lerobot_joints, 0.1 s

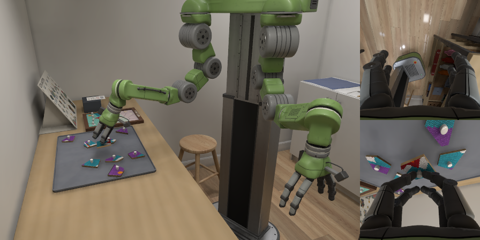R joints 10 -28 72 64 13 -103 -18, 518 -358 88, 30 -39 -87, 79 61 0, 8, tips 18 -13 146, 18 11 147, -18 8 145, -18 -8 145. L joints 46 -30 81 60 123 144 -125, 336 465 97, 0 0 -100, 93 -36 0, 126, tips 18 74 147, 18 -74 147, -18 -74 147, -18 74 147. Torso joints 708. Base. Camera 1050 674 601, -66 -66 -37, -71 71 -1
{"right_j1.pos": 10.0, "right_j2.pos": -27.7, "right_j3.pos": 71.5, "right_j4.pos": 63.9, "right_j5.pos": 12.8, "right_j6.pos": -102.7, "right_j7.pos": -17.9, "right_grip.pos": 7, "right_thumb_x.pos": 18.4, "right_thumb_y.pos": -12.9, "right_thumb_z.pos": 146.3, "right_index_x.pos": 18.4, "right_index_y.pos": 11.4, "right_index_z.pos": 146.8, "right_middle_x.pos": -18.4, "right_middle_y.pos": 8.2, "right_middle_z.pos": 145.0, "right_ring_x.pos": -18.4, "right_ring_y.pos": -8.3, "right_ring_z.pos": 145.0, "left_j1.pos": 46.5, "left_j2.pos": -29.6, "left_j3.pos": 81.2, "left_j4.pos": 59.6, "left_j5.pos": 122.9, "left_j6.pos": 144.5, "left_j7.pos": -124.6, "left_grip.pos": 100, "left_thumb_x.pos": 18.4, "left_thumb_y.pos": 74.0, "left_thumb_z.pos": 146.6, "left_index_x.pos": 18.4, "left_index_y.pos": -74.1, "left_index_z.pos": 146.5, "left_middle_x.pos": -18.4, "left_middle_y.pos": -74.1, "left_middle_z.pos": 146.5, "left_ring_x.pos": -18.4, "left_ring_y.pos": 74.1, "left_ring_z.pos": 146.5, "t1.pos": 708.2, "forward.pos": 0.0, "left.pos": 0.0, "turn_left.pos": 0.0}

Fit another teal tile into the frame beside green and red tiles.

{"right_j1.pos": 23.8, "right_j2.pos": -26.2, "right_j3.pos": 68.9, "right_j4.pos": 65.7, "right_j5.pos": 21.7, "right_j6.pos": -94.5, "right_j7.pos": -48.0, "right_grip.pos": 0, "right_thumb_x.pos": 18.4, "right_thumb_y.pos": -7.9, "right_thumb_z.pos": 144.2, "right_index_x.pos": 18.4, "right_index_y.pos": 4.5, "right_index_z.pos": 143.8, "right_middle_x.pos": -18.4, "right_middle_y.pos": 6.2, "right_middle_z.pos": 144.0, "right_ring_x.pos": -18.4, "right_ring_y.pos": -6.4, "right_ring_z.pos": 144.0, "left_j1.pos": 46.4, "left_j2.pos": -29.6, "left_j3.pos": 81.2, "left_j4.pos": 59.6, "left_j5.pos": 122.8, "left_j6.pos": 144.4, "left_j7.pos": -124.5, "left_grip.pos": 100, "left_thumb_x.pos": 18.4, "left_thumb_y.pos": 74.0, "left_thumb_z.pos": 146.6, "left_index_x.pos": 18.4, "left_index_y.pos": -74.1, "left_index_z.pos": 146.5, "left_middle_x.pos": -18.4, "left_middle_y.pos": -74.1, "left_middle_z.pos": 146.5, "left_ring_x.pos": -18.4, "left_ring_y.pos": 74.1, "left_ring_z.pos": 146.5, "t1.pos": 708.2, "forward.pos": 0.1, "left.pos": 0.0, "turn_left.pos": 0.0}
